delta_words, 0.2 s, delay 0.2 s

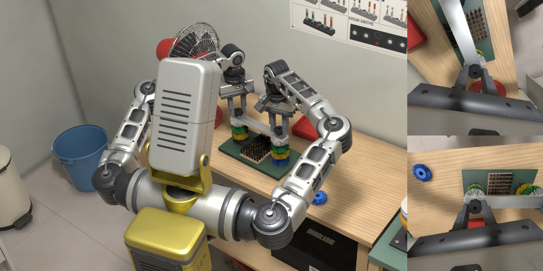R 111 1098 1389, 0 100 0, -86 0 51, 29. L -13 1099 1505, 0 100 0, -97 0 -25, 29. Base. Camera 1247, -7 62 78, 99 11 0

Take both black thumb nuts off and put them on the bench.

R right 12 up 19 near 10 tipaway 0 close 29 L left 16 up 19 near 1 tipaway 0 close 29 B500500500
